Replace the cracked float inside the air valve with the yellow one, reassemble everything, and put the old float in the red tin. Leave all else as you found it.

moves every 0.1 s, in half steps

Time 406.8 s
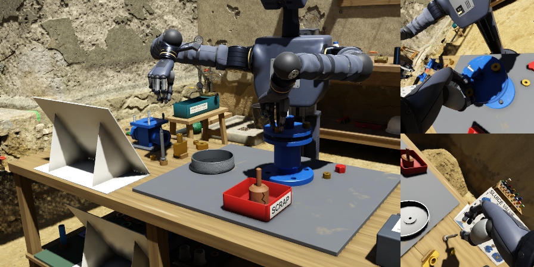C515 R463567623500600500459500409022t515529624i524565625m506565625r490540566l478539560e454534723 L551581565499600500515501401015t518470624i524439626m506441625r490457555l478459551e614542584

hold
Lt493488496m500504498
L503500500500500500500
hold
hold
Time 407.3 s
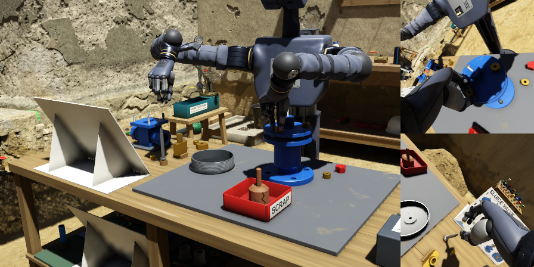C515 R464567623500600500459500409022t515529624i524565625m506565625r490540566l478539560e454534723 L551581565499600500514500401015t517470624i524439626m505441625r490457555l478459551e614542584

hold
L500500500500500500500
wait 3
Li499507497
L503500500t497495499i499503499m500502499
L504500499499502499500t500501500i500499500m500499500
Lt500502500i500498500m500498500
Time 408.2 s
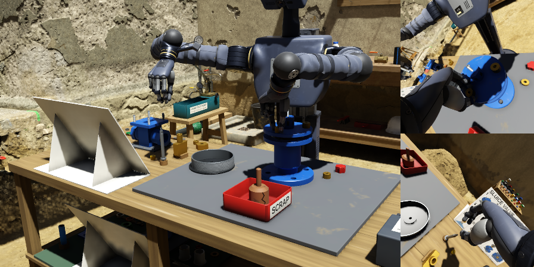C515 R464567623500600500459500409022t515529624i524565625m506565625r490540566l478539560e454534723 L551581565500600500514500401016t517470624i524438626m505440625r490457555l478459551e614542584

Lt500503500i500497500m500497500
L503498500500502500500t500504500i500497500m500496500
L503498500t499506500i500492500m500492500r500502502l500501501
Lt499503500i500494500m501491500r500501504l500501503
L500500500m501494500r500502507l501502507
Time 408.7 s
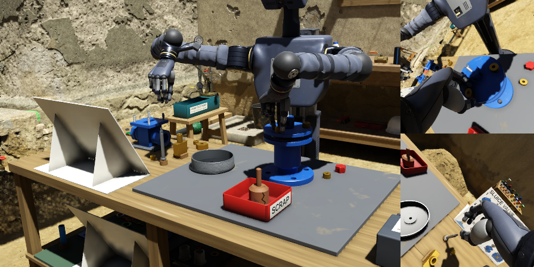C515 R464567623500600500459500409022t515529624i524565625m506565625r490540566l478539560e454534723 L551581565500600500513500401030t516476624i524431626m505432625r490458557l478459552e614542584

Lt499500500m501498500r500501506
Lt499500500r500501503l500500503
L500500500500474500500i500501500m500501500r500500502l500500502
L500500500500436500500r500500502l500500502
L504500499500412500500e599508484
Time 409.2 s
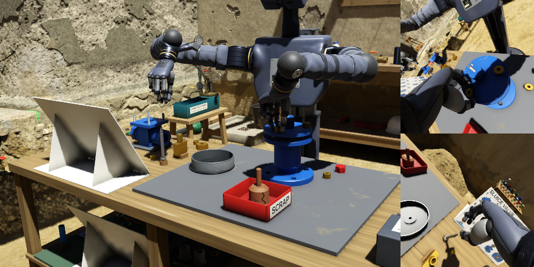C515 R463568623500600500459500409022t515529624i524565625m506565625r490540566l478539560e454534723 L551581565501600499535499406032t515476624i524430626m506430625r490459564l478461558e620543582

L504500499501404501500r500500502
L501498501501402501500
L500498503500402500500r500501501e596490505
L499498501499404501500
L500500500500408503500e567472512
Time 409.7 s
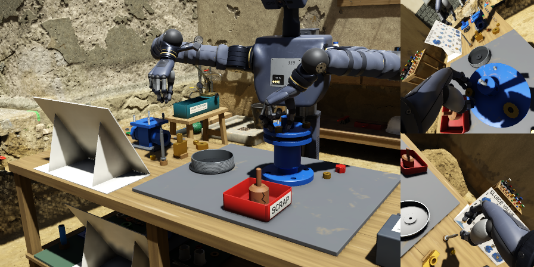C515 R464567623500600500459500409022t515529624i524565625m506565625r490540566l478539560e454534723 L551581565501600499595499470031t515476624i524431626m506430625r490460566l478461559e646542582

L501500501500430503500
L501498501501466501500
hold
hold
Lt500492500i500507500m500508500
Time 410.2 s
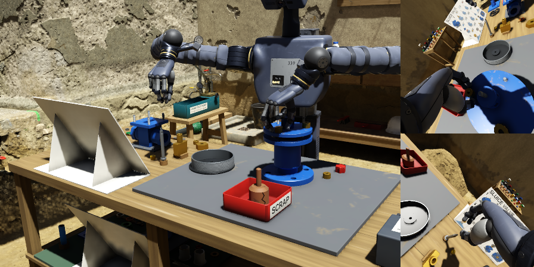C515 R464567623500600500459500409022t515529624i524565625m506565625r490540566l478539560e454534723 L551581565500600500600500501031t515476624i524431626m506430625r490460566l478461559e652539584

L500500500t500489500m500511500
Lt500495500i500507500m500505500
Lt499500500m500502500
Lt500496499i499503499m500502499
Lt501490497i499505498m500504498r500500497l501500498
Li499504498
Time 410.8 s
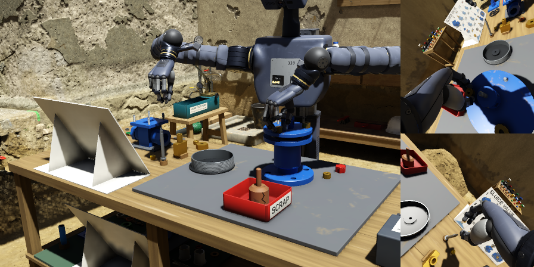C515 R464567623500600500459500409022t515529624i524565625m506565625r490540566l478539560e454534723 L551581565500600500600500501017t515470624i524438625m506438625r490460564l479461558e652539583

Lt501489497i499505499m500505498r500500497l501500497
L500500500500522500500r500500497
L500500500500560500500t500491498r500500497l501500498
L500500500500590500500r500500497l500500498
L501500501500604500500t499491498i499507498r500500497l500500498
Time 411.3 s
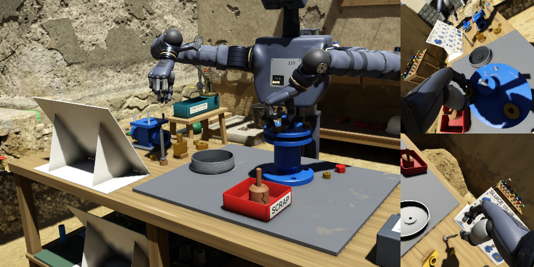C515 R464567623500600500459500409022t515529624i524565625m506565625r490540566l478539560e454534723 L551581564500600500589500454016t517469624i524437626m506439625r491460560l479461555e645543582

L501500501500608500500i499508497m500503499l500500498
L501500504500608500500t498490497i499509497r500499498l500499498
L503500506500592500500t497488496i499510497l500499498e403492509
L505498506499552499500t500488496i499510497r499499498
Lr499499499l500499499
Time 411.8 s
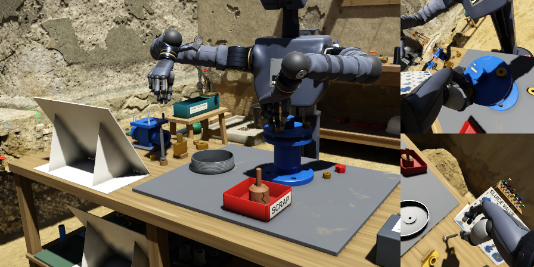C515 R464567623500600500459500409022t515529624i524565625m506565625r490540566l478539560e454534723 L551581565500600500535501406015t515469624i524438625m506440624r490459557l479460552e621544582

L504498502i498508498r499499499l500499499
hold
L503498500499508499500
L503498500499532499500m500503499r500498499
L504498502499542499500
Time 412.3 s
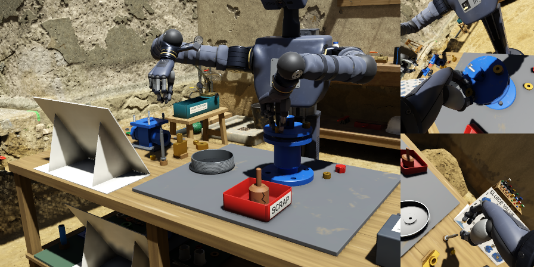C515 R464567623500600500459500409022t515529624i524565625m506565625r490540566l478539560e454534723 L551581565500600501520501402015t517469624i524438626m506440625r490458556l478459551e617543583

L504500502499526499500
hold
Lt496487496
hold
L501498501500500500500
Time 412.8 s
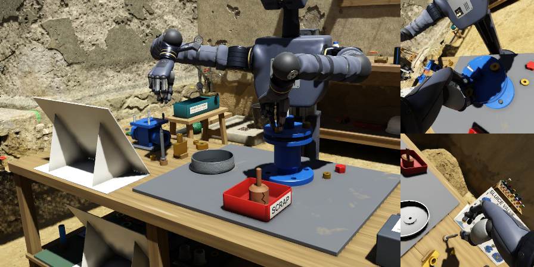C515 R464567623500600500459500409022t515529624i524565625m506565625r490540566l478539560e454534723 L551581565500600501513501401015t517469624i524438626m505441624r490457556l478459551e613543584

hold
hold
hold
L501498501500500500500
Lt495487496m501501500
hold
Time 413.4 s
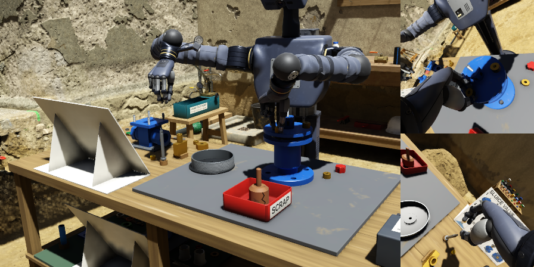C515 R464567623500600500459500409022t515529624i524565625m506565625r490540566l478539560e454534723 L551581565499600502513502401015t517469624i524438626m506441625r490457556l478459551e613543584

hold
Lt495490497i499506498
Lt498496499i500502499m500501500
Lt500501500i500499500m500499500
Lt500502500i500498500m500498500
Lt500503500i500497500m500496500
Lt500503500i500495500m500496500
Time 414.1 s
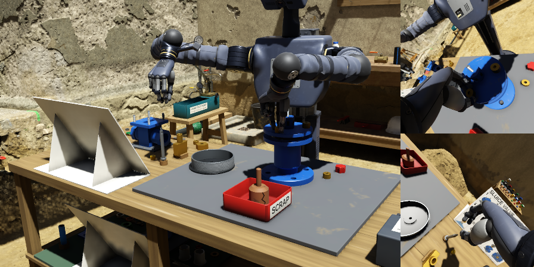C515 R464567623500600500459500409022t515529624i524565625m506565625r490540566l478539560e454534723 L551581565499600502513502401020t517473625i524436626m506438625r490457556l478459551e613543584

Lt499505500i500494500m500492500r500500503l500501503
Lt498503500m500494500r500501504
Lt498501500r500504505l501503504
L500500500r500502505l501501505
L500498500t499501500i500498500m501497501r500500504
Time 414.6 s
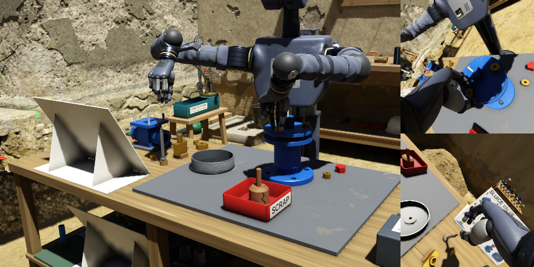C515 R464567623500600500459500409022t515529624i524565625m506565625r490540566l478539560e454534723 L551581565499600502513502401030t516476625i524430626m506431625r490460561l479461556e613543584

L503482500496500498500r500499503
L503462500496498498500m500498500r500500502l500500502
L503434500499484499500r500500502
L501410501500470500500
L503394500500460500500r500500501e523448501
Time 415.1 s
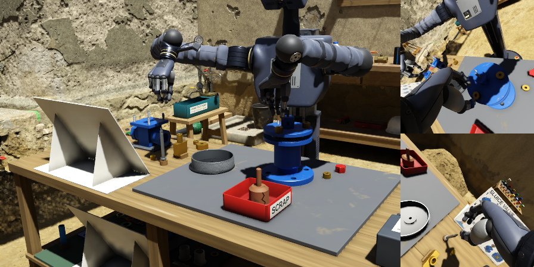C515 R464567623500600500459500409022t515529624i524565625m506565625r490540566l478539560e454534723 L551568565500600500525500403034t515477625i524429626m506429625r490459565l478461559e615537584

L503388500500454500500r500501501e529444506
L515390502500448500500e545448503
L534400505500444500500e569458500
L565430506501442501500e612478496
L594462509501440501500
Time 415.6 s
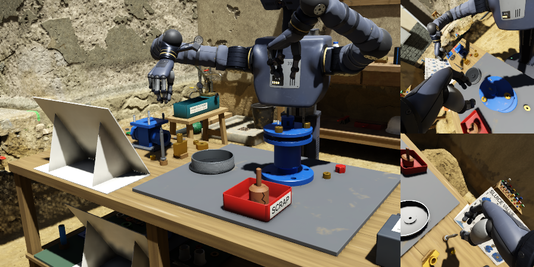C515 R463567623500600499459500409022t515529624i524565625m506565625r490540566l478539560e454534723 L558541566500600500568499426034t515477625i524429626m506429625r490460566l478461559e632525584

L613486512500438500500
L614500513500436500500
L603524513501434501500
L586550512501432501500e635534551
L555580507501432499500e606536550
